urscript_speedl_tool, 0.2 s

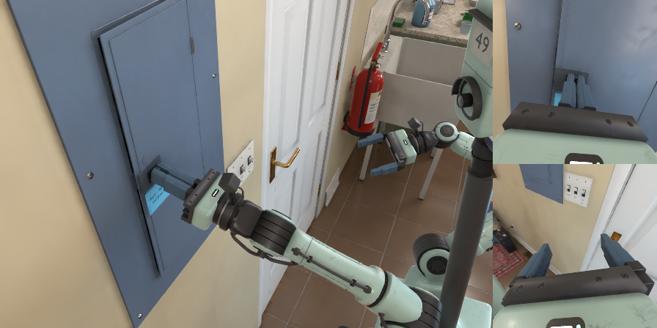R 356 748 903, -96 26 -13, -20 -29 93, 94. L -156 474 527, -88 -24 40, 42 0 91, 6. Camera 1944, 0 65 76, 100 1 0

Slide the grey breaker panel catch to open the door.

speedl(in_tool([0.000, 0.000, 0.000, 0.00, 0.00, 0.00]), a=5) # right
rq_move(0) # right
speedl(in_tool([0.019, 0.004, -0.086, 0.51, 0.01, 0.12]), a=5) # left
rq_move(255) # left
